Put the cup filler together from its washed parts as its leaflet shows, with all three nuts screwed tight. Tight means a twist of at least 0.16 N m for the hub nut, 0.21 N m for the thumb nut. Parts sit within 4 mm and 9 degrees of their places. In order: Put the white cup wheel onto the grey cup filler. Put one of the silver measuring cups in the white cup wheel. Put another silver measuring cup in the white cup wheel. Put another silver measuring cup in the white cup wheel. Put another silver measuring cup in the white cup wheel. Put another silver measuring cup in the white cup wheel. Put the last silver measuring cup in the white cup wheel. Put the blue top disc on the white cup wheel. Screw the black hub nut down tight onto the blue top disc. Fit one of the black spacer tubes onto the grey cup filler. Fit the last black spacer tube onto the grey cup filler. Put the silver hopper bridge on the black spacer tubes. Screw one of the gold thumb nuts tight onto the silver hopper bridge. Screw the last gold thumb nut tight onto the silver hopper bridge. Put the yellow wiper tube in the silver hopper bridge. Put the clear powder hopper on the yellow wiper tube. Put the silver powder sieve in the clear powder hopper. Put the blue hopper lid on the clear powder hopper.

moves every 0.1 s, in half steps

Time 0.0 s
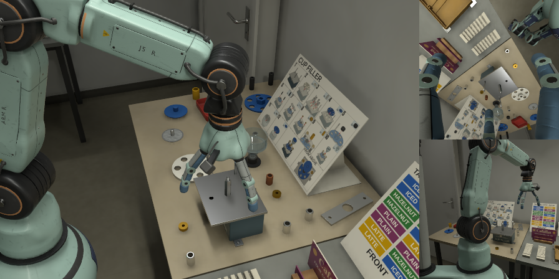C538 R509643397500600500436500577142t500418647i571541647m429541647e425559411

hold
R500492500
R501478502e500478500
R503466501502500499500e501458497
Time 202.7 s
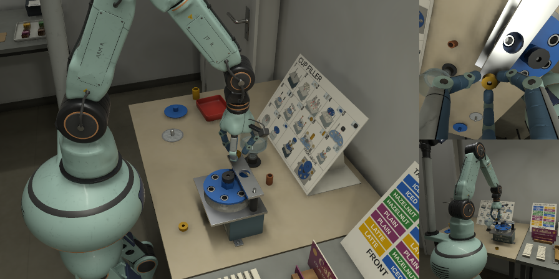C538 R519684470500600500404500471031t500476646i520511646m479511646e462556465

R500502500500492500500m499502501
R500502500500454500500i502501501
R500500500500412500500m499501500
R500500500500392500500
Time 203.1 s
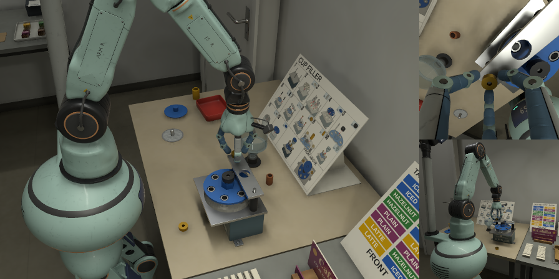C538 R519685470500600500419500441035t500474647i522513647m478513647e462556465

R500500500500388500500
R500500500500390500500
R500500500500388500500
R500500500500390500500
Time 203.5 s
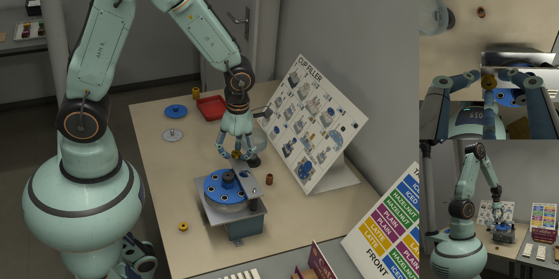C538 R519685470500600500490500401036t500474647i522513647m477513646e462556465

R500500500500388500500
R500500500500390500500
R502500499500390500500
R502500499500388500500
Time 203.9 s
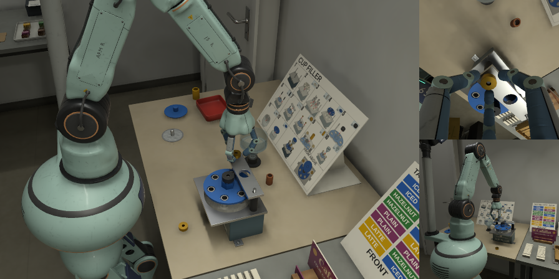C538 R519685470500600500567500426036t500474647i522513647m477513646e462556465

R500500500500390500500
R500500500500390500500
R500500500500390500500
R500500500500390500500
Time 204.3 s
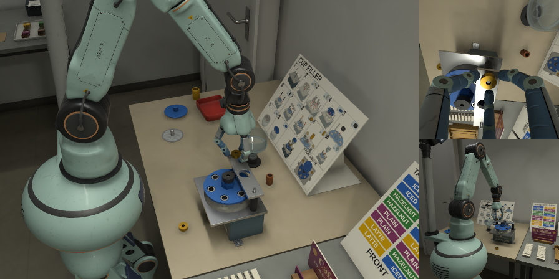C538 R519685470500600500600500501036t500474647i522513647m477513646e462556465

R500500500500390500500
R500500500499388498500
R500500500499390498500
R500500500498388501500
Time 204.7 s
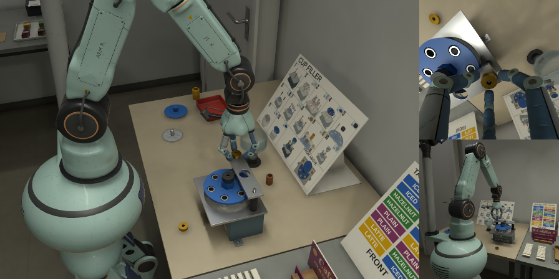C538 R519685470501600500566499575036t500474647i522513647m477513646e462556465

R500500500498390501500
R500500500500388500500
R500500500500388500500
R500500500500388500500
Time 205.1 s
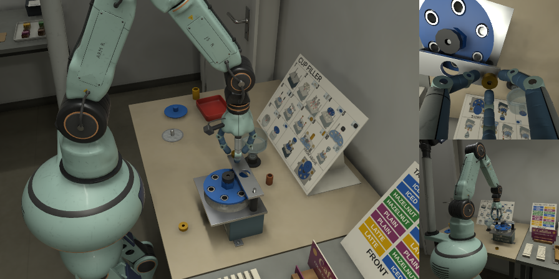C538 R519685470500600500488500599036t500474647i522513647m477513646e462556465

R500500500500390500500
R500500500499388498500
R500500500499390498500t500506500i495497500m505497500
R500500500500390500500t500503499i498499499m502499499
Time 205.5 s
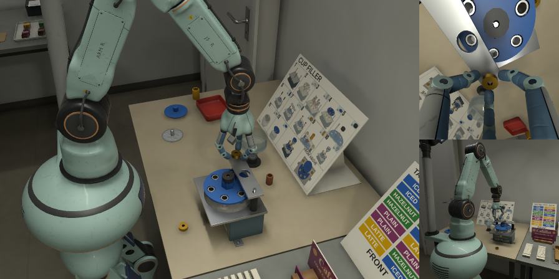C538 R519685470501600500419500558034t500475647i522512647m478513646e462556465

R500500500500396500500t500507498i491495497m508495497
R500500500500436500500t500505500i496498500m504498500
R500500500500478500500t500503501m502499501
R500500500t500499500i499499500m500501500
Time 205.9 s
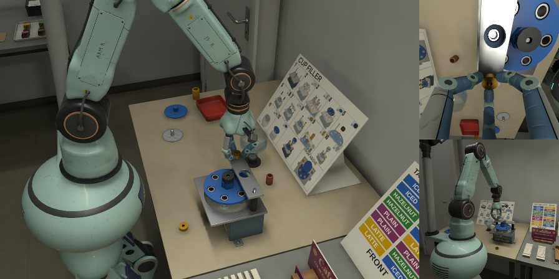C538 R519685470500600500401500513025t500481647i518511647m481510646e462556465

Rt500505497i491494495m508496496
R500500500t500511494i484490490m516491491
Rt500512495
R500498500500524500500t500508496i488493493m512493494
R500498500500570500500t500508496i487493494
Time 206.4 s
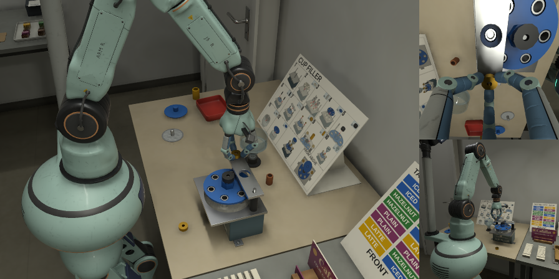C538 R519685470500600500404500527022t500482645i517509645m483510645e462556465

R500498500500600500500t500509496i487493493m512493494
R500498500500610500500t500510496i485493493m513492493
R500498500500612500500t500511495i483492491m515491492
R500498500500610500500t500513494i482491490m517490491
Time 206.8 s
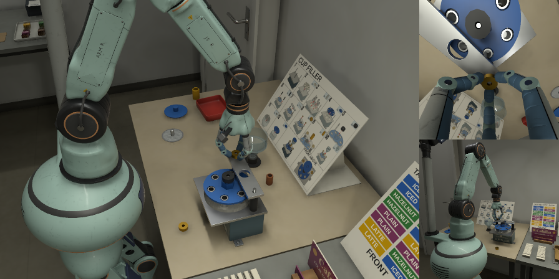C538 R519685470500600500454500589022t500482645i517509646m483510645e462556465

R501498502500612500500m517490490
R501498502500610500500
R502498499500610500500
R502498499502612499500
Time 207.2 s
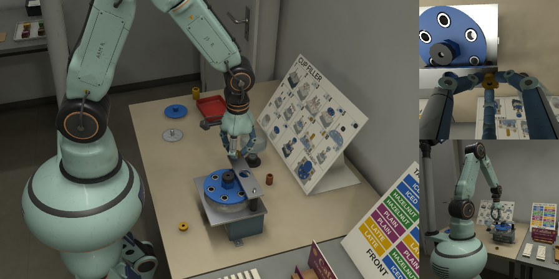C538 R519685470500600500535500594022t500482645i517509646m484510645e462556465

R501498502502612499500
R503498501500610500500i481492489m515490491
R503498501501610502500
R503498501502612499500
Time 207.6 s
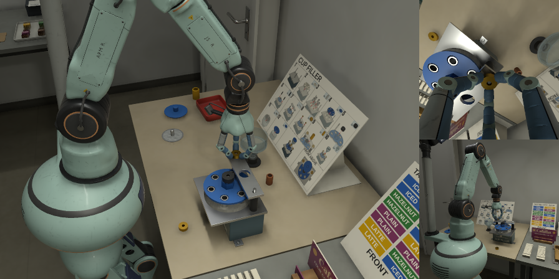C538 R519685470500600500593500536022t500481646i517509645m484509645e462556465

R502498499502612499500
R502498499500610500500
R502498499500612500500
R502498499500612500500
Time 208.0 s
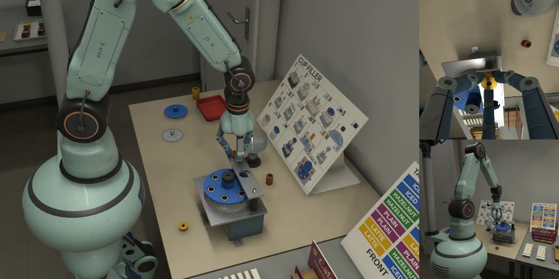C538 R519685470500600500589500455022t500481646i516509645m483509645e462556465

R502498499500612500500
R502498499500610500500
R502498499499612498500
R502498499499610498500
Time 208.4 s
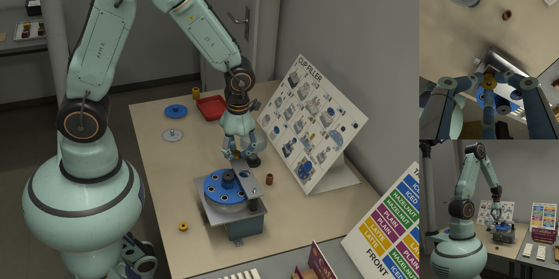C538 R519685470500600500526500403022t500481646i516509645m483509645e462556465

R502496499502610499500
R502498499502610499500
R502498499500612500500i483491491
R500496500500612500500
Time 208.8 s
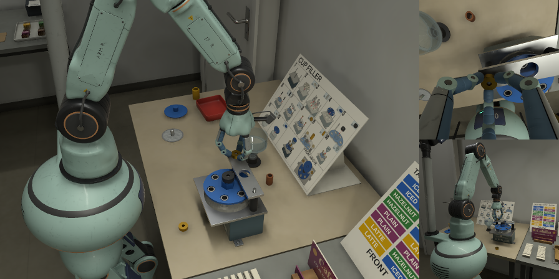C538 R519685470500600500446500416022t500482646i516510645m483509645e462556465

R500498500500610500500t500507497i491495496m509495496
R502498499500612500500t500499500i499500500m500499500
R500496500498584501500t500497500i501501500m498501500
R500498500498540501500t500496500i503502499m497501500
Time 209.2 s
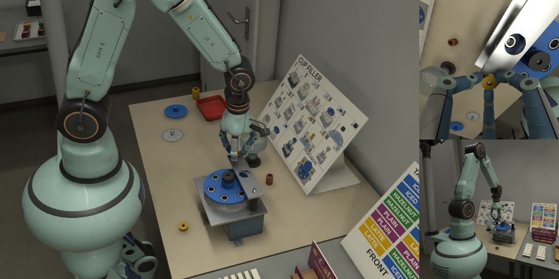C538 R519685470500600500405500470026t500479646i518511646m481510646e462556465

R500500500500510500500t500496500i503502499m497501499
hold
R500500500500500500500t500498500
Rt500498500i502501501m499501501
Rt500498500i502501501m499502501
Rt500498501i503501501
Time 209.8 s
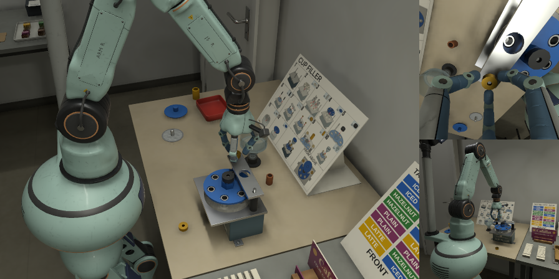C538 R519685470500600500404500471035t500475646i521513646m478512646e462556465

R500502500m499501501
R500502500500474500500
R500500500500430500500
R500500500500402500500
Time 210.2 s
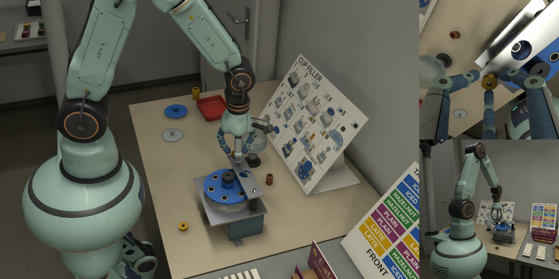C538 R519685470500600500419500441037t500474647i523513646m477513647e462556465

R500500500500390500500
R500500500500388500500
R500500500500390500500
R500500500500388500500
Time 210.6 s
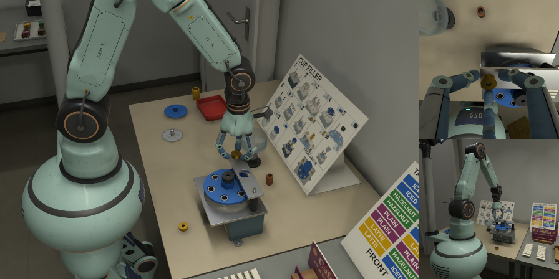C538 R519685470500600500490500400037t500474647i523513646m477513647e462556465

R500500500500390500500
R500500500500390500500
R500500500500390500500
R500500500500390500500
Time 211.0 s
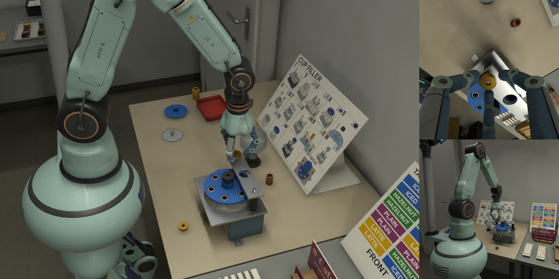C538 R519685470500600500567500426037t500474647i523513646m477513647e462556465

R500500500500390500500
R500500500500390500500
R500500500500388500500
R500500500500388500500
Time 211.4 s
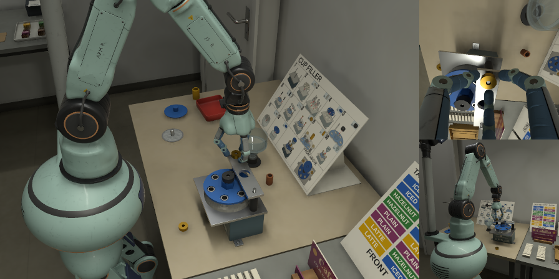C538 R519685470500600500600500501037t500474647i523513646m477513647e462556465

R500500500500390500500
R500500500500390500500
R500500500500390500500
R500500500497388499500
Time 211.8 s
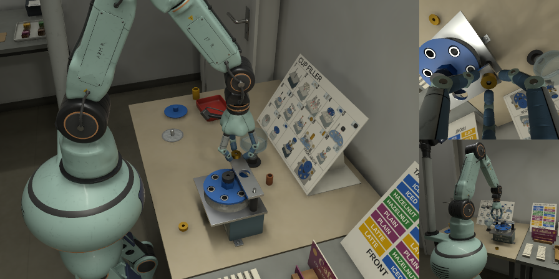C538 R519685470500600500567500575037t500474647i523513646m477513647e462556465

R500500500499390498500
R500500500500390500500
R500500500498390501500
R500500500498390501500
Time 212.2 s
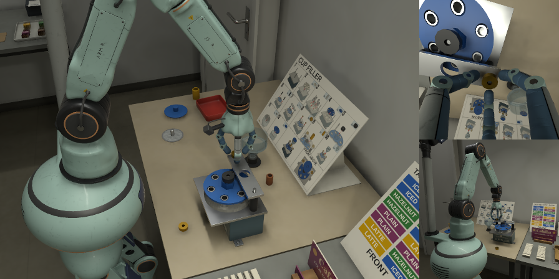C538 R519685470500600500489500599037t500474647i523513646m477513647e462556465

R500500500500390500500
R500500500500390500500
R500500500500388500500
R500500500500388500500t500511500i490495501m510494500
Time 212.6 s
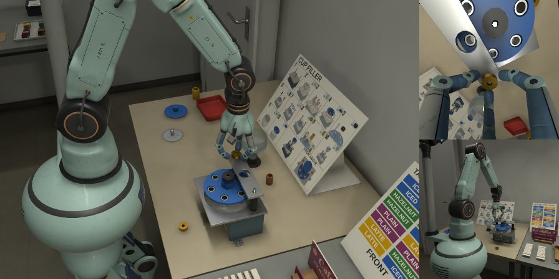C538 R519685470500600500419500559037t500474647i523513646m477513647e462556465

R500500500500388500500
R500500500500414500500t500502499i498499499m503499499
R500500500500460500500t500506497i492495495m510496495
Rt500512493i485490490m518492490
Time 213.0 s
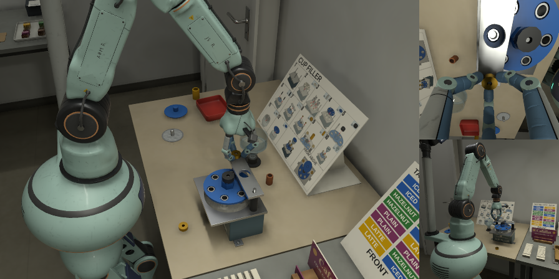C538 R519685470500600500401500513024t500481646i517510646m482509646e462556465

Rt500512495i486491493m516492492
Rt500510496
R500498500500526500500t500510496i486492493m515492492
R500498500500570500500m515491492
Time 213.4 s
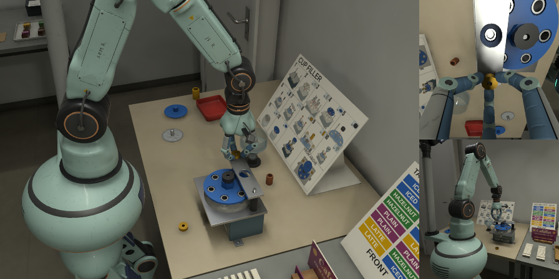C538 R519685470500600500404500527022t500482646i517510646m483510646e462556465

R500498500500600500500t500511495i485492492
R500498500500610500500t500512494i484492491m516490491
R500498500500610500500t500514494i482491490m518489490
R500498500500612500500t500515493i480490489m519489489
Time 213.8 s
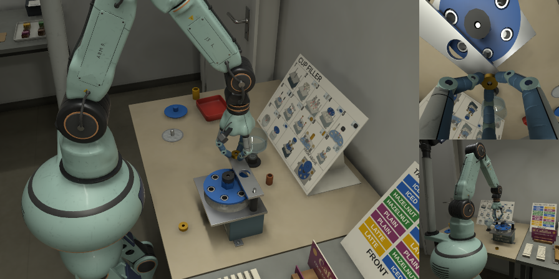C538 R519685470500600500454500589022t500482646i517510646m483509646e462556465

R500498500500610500500
R500498500500612500500
R500498500500612500500
R501498502500612500500
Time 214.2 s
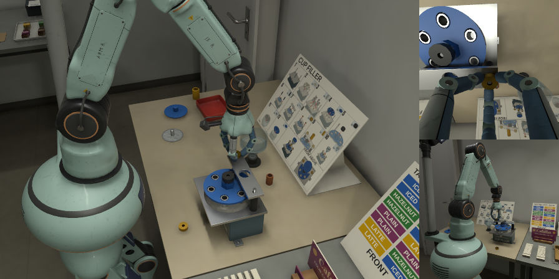C538 R519685470500600500526500597022t500482646i517510646m483509646e462556465

R501498502500610500500
R503498501502612499500
R503498501502610499500
R503498501500612500500
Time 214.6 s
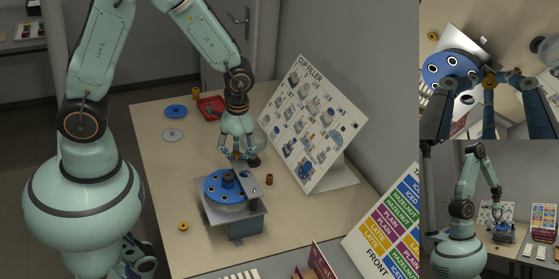C538 R519685470500600500593500536022t500482646i517509646m484509646e462556465

R503498501500612500500
R503498501500612500500
R503498501502612499500
R503498501502610499500
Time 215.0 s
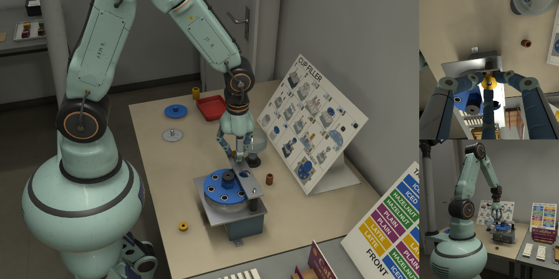C538 R519685470500600500589500455021t500482646i516510646m483508646e462556465

R502498499500610500500
R502498499500612500500
R502498499500610500500
R502498499500612500500
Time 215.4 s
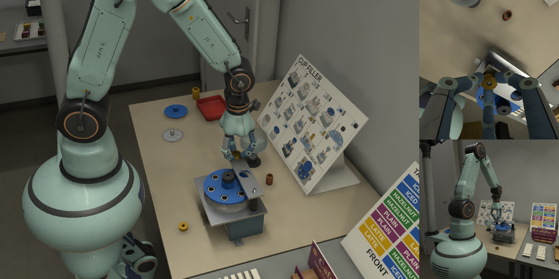C538 R519685470500600500526500403021t500482646i516510646m483508646e462556465

R502498499500610500500
R502498499500610500500
R502498499500612500500
R502498499500610500500
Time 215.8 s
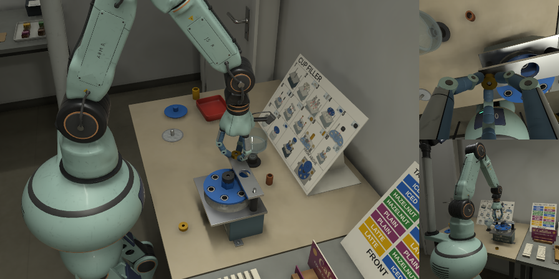C538 R519685470500600501446500416022t500482646i516510646m483508646e462556465

R502496499500610500500t500508496i491495495m510495495
R502496499500610500500t500499500i500499500m501500500
R500498500500586500500t500498500i502501500m499501500
R500498500498542501500t500496500i503502500m497501500
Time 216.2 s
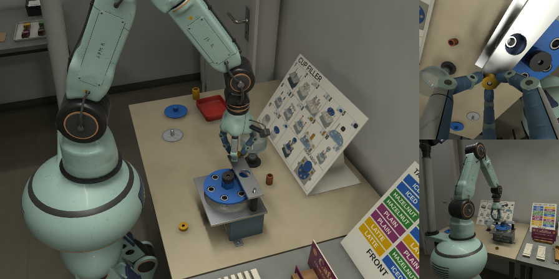C538 R519685470500600501406501467025t500480646i518511646m481510647e462556465

Rt500494500i504503500m496502499
R500500500500500500500i505503500m496502499
Ri503501500m498502500
hold
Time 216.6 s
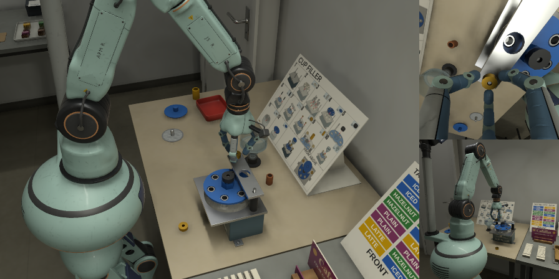C538 R519685470500600500404500472036t500475646i522513646m477513646e462556465

hold
hold
R500502500500474500500
R500502500500430500500
R500500500500400500500
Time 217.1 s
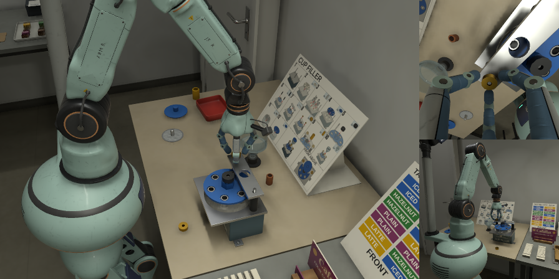C538 R519685470500600500414500449036t500475646i522513646m477513647e462556465

R500498500499392498500
R500500500499390498500
R500500500500390500500
R500500500500388500500
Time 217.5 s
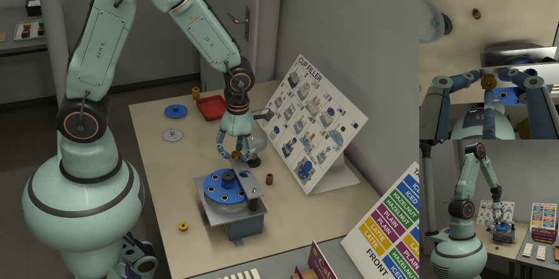C538 R519685470500600500480500402036t500474646i522513646m477513647e462556465

R500500500500390500500
R500500500500388500500
R500500500500390500500
R500500500498390501500
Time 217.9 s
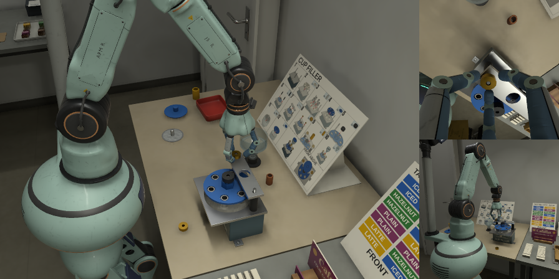C538 R519685470501600500559500419036t500474646i522513646m477513647e462556465

R500500500498390501500
R500500500500388500500
R500500500500388500500
R500500500500390500500
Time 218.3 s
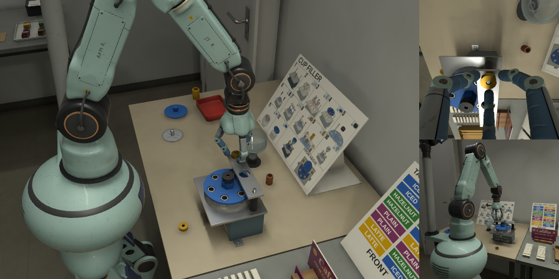C538 R519685470500600500599500489036t500474646i522513646m477513647e462556465

R500500500500388500500
R500500500500388500500
R500500500500388500500
R500500500500390500500
